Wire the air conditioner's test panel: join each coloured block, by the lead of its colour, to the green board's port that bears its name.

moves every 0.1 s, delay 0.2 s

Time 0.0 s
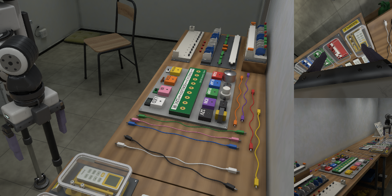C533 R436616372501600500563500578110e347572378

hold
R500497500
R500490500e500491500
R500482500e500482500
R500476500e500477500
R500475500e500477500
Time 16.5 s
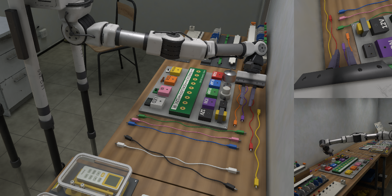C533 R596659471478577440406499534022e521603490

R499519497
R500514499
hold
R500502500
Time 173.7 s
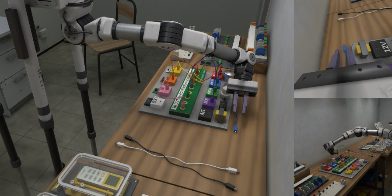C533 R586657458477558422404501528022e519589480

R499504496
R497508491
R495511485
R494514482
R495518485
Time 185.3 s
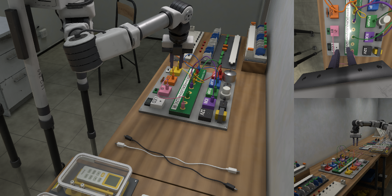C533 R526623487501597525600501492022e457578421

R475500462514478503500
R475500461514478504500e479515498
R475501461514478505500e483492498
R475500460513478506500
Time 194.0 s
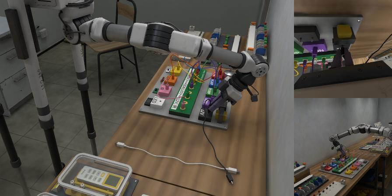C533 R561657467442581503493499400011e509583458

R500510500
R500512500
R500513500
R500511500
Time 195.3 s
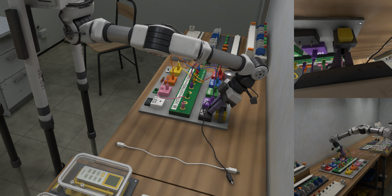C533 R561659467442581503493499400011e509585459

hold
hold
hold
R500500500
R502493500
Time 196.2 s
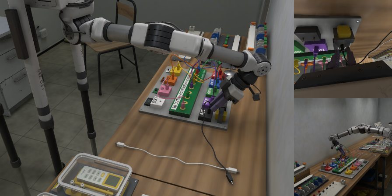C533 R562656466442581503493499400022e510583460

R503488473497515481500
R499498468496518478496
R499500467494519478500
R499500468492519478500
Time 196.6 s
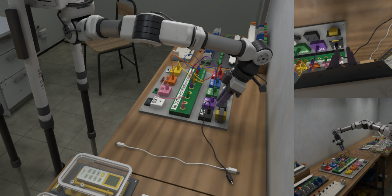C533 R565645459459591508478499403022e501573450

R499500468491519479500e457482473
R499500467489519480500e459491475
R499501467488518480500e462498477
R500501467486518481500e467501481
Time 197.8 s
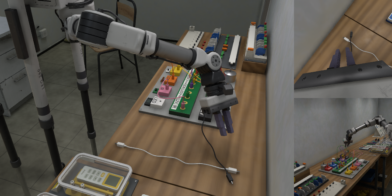C533 R564645414527580446410501456018e465564427

R499516474482515495500
R499524482487511497500
R499526491
R499519498
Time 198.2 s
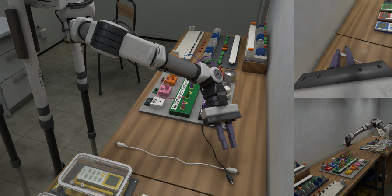C533 R563649401518559421402501478018e474571428

R499509500
hold
R500500500
hold
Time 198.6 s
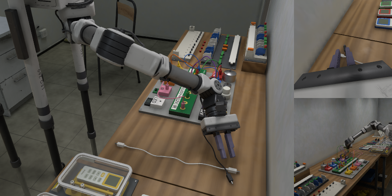C533 R563656400516557419402501481018e477578429

R500502498
R501506494502500500500
R501510487505499501500
R502512482507499502500
R502516482506499502500
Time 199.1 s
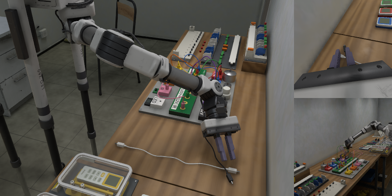C533 R563658398516558420402501481018e477579429

R502520487505499501500
R500521493
R500516497
R500509500
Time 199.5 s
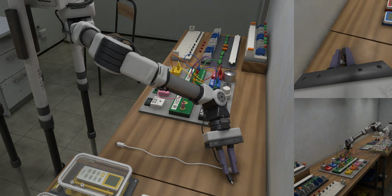C533 R563665391516565426402501480018e475583427

R500503500
hold
hold
R500502500500500500482
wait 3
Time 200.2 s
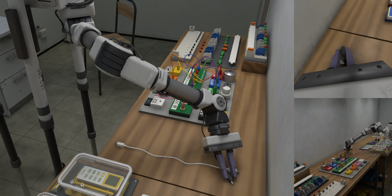C533 R564668391516565426402501479018e476586427

hold
hold
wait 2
R500488499
R500473500
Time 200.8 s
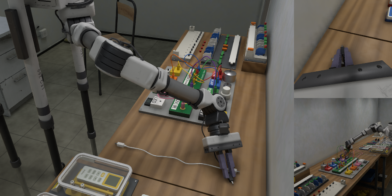C533 R563668391516565426402501479011e476586427

R499457502502501501500e493470500
R498450508504502501500e491466501
R496449516507503502500e490466502
R492456526511505503500
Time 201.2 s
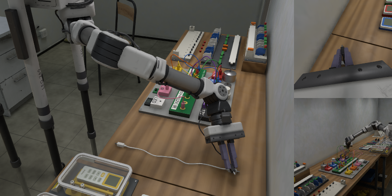C533 R563658391516566426402501480011e474579427

R489470537516507503500
R487484545521508503500
R486494549523509503500
R486499552523509503500
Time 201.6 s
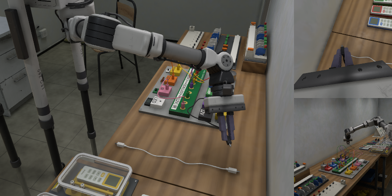C533 R560639405508579440401501488011e470567428

R485502553524509502500
R485502553524509501500
R485501553524510500500
R485501553524510500500
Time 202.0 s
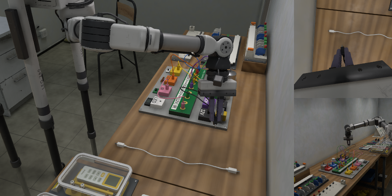C533 R554638427500595470400501500011e467567427

R486501553525509499500
R486501553525509498500
R486501553524509497500
R486501553524509496500
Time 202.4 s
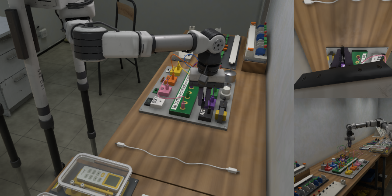C533 R548638449500600504401500513011e462573423

R485501553524509495500
R486502551523509495500
R488508546520508495500
R490516539517507495500
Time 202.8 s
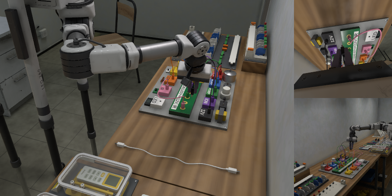C533 R542638471510593536403500526011e453583419

R494521524511504497500e488531499
R498520509e494522500
R499513501
R500505500
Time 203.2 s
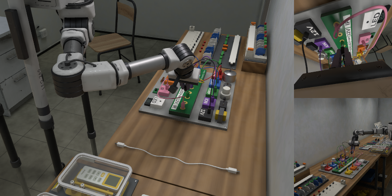C533 R538644484518583553406499533011e445596418

R500501500
hold
hold
R501510499
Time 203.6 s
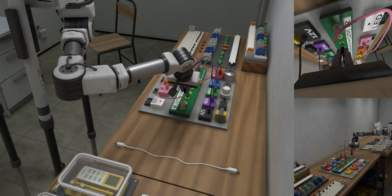C533 R538647485518583553406499533011e445599418

R502519499
R502520500
R500516500
R500510500
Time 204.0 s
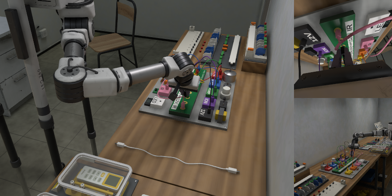C533 R539652484518583553406499533011e445601418

R500507500
R500506500
R500506500
R500507500
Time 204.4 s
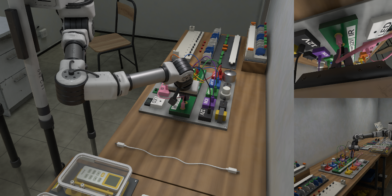C533 R539657484518583553406499533011e445603418

R500510500
R499512500
R499514500
hold
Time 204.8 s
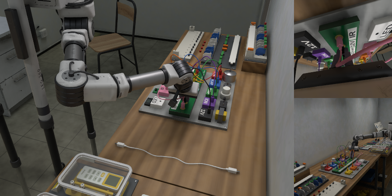C533 R539658484519582554406500534011e445604418

hold
R499505500
R499500499
R499499499
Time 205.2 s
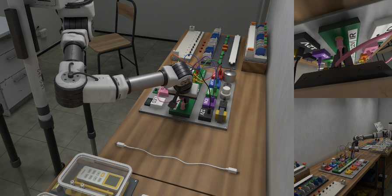C533 R539659484519582554406500534011e445605419

hold
hold
hold
R499499499500500501511
hold
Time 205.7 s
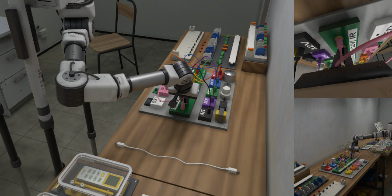C533 R539659484519583553406500534011e445604418

hold
hold
hold
hold
R499494496
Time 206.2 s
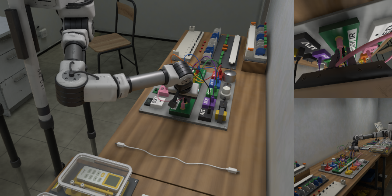C533 R539659484518583553406499534022e445604418

R497484490
R494471482
R492459476e482484496
R495459473497497500500e492482498
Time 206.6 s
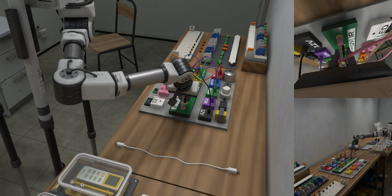C533 R538656482518583553406499534022e444603418

R500469473493492502500e505477499
R505483473488487503500
R508494471483482503500
R510499468481480502500
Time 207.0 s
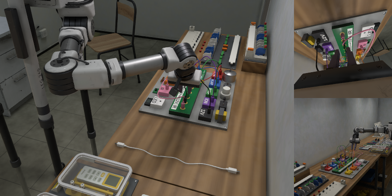C533 R536639470513587548404499526022e441594417

R510501468480480501500
R511501468480480499500
R511500468480479498500
R511500467480480496500
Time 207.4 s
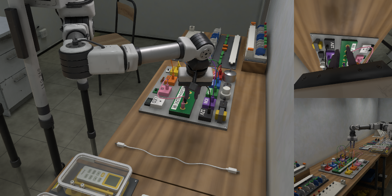C533 R540638457500597524400500497022e452583419

R510501467481480495500
R511500468481480493500
R511500469482480492500
R511500469483480490500
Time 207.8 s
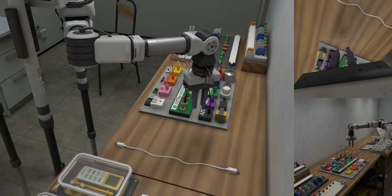C533 R545638442502600496406501467022e457576421

R511500468483480489500
R511500468484480488500
R511500469485480487500
R511500470486480485500
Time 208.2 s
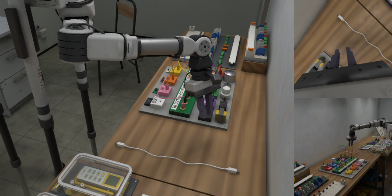C533 R549638431518595475418501443022e452572420

R512500470487480484500
R512500470489480484500
R511500469490480483500
R511500470491480482500
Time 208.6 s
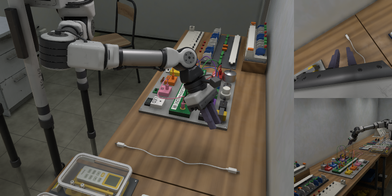C533 R554638415549580465441501419022e440576418

R511502471493481482500
R508515478495486486500
R504537489498493492500
R502546499
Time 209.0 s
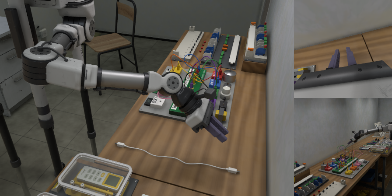C533 R559639403576560474467501406022e427586417

R500537501
R499521501
R499508499
hold
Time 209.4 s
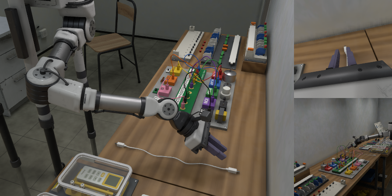C533 R559655401579557476470501404022e425602418

hold
hold
R505504499
R509508497e511502499
R515512495499501501500e518504499
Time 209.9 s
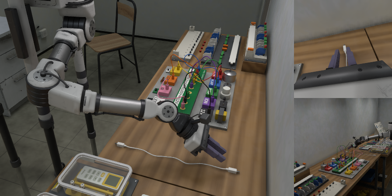C533 R559656401579557476470501405022e425604418

R518513494
R514517496499501500500
R508521497499501500500
R504518498
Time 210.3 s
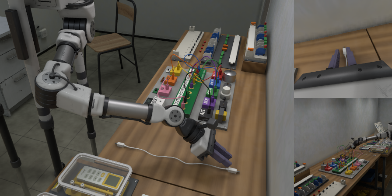C533 R565660399578557475469500405022e432606418

R501512499
R500506500
hold
hold
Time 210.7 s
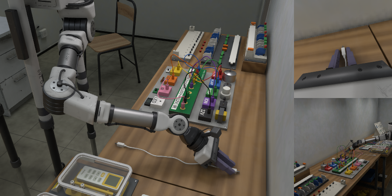C533 R567668398578557474469500405022e434612419

R500501500500500500478
hold
hold
hold
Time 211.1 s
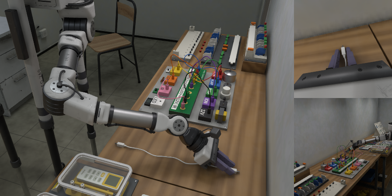C533 R567668398578557474469500405022e434613419

hold
hold
hold
hold
R500489499
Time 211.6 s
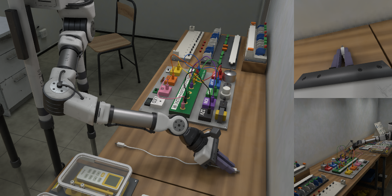C533 R567668399578557474469500405011e434613419

R499474499e500476495
R499459500500501501500
R498452503501501502500
R495450508501503504500
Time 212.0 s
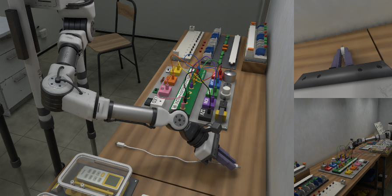C533 R567661398578557474468499405011e434608418

R490453513502505507500
R485458519504507510500e503450501
R482464525505509513500e506449503
R479475532507511516500e511457505
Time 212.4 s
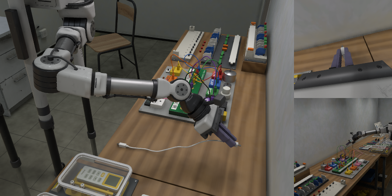C533 R564640403572563471463499407011e433592417

R476485535508513517500e514465506
R474494537510513517500e516471507
R473499539511514518500e517478506
R473500539512514517500e518483506
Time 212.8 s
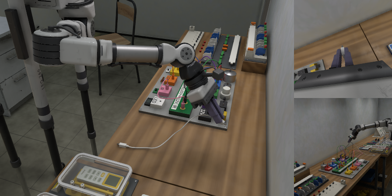C533 R555630417551580468448499414011e436573418

R473501540512514517500
R473501540513514516500
R473501540515514515500
R473501540516514515500
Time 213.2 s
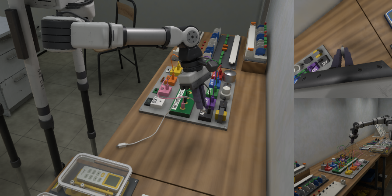C533 R544630432527593475434499425011e443565421

R473500540516514514500
R473500541517514513500
R473501541518515512500
R474501541518515511500
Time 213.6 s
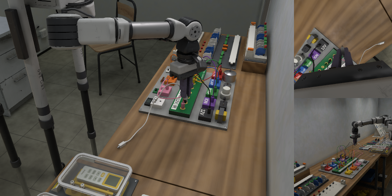C533 R531630451501600496419499442011e447564422

R474500541519514510500
R474500541520514509500
R474500541520515508500
R475503540520514507500
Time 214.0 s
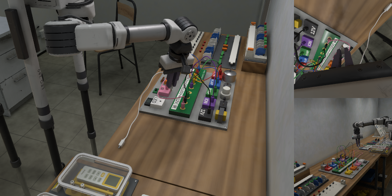C533 R520630468488596524409499459011e445567420

R477509537519513506500e478530493
R483525527514510504500e482534494
R490539516508506502500
R496537508
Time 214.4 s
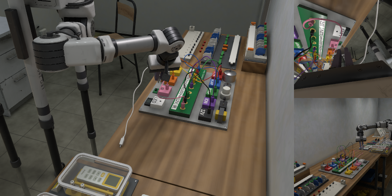C533 R510633485487585551403499478011e436577418

R499526503
R500513500500500499500
hold
hold
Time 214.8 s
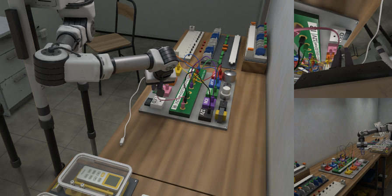C533 R508647487488582556402498481011e434587417

hold
R501504500
R503507500
R508506500
R513502499
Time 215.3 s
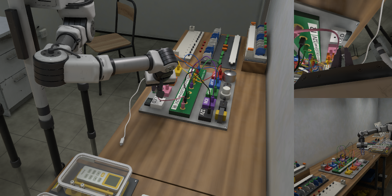C533 R508648487488582556402499481011e434588417

R512502499
R509505500
R505510500
R501514500
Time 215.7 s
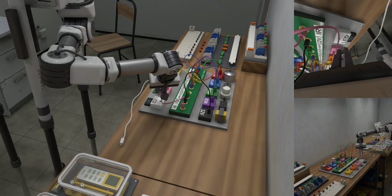C533 R512650487488582556402499481011e438589417

R500515500
R500513500
R500510500
R500508500
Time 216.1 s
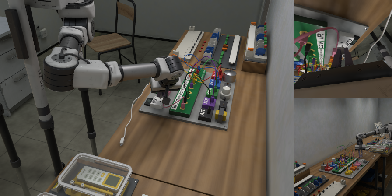C533 R514655487488582556402499481011e440591417

R500507500
R500509500
R500511501
R500512501e500508500
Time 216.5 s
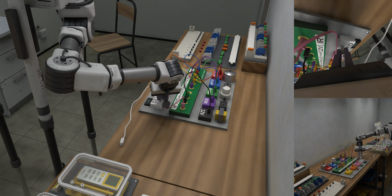C533 R514658487488582556402499481011e440593417

R500510501
hold
hold
R500505500
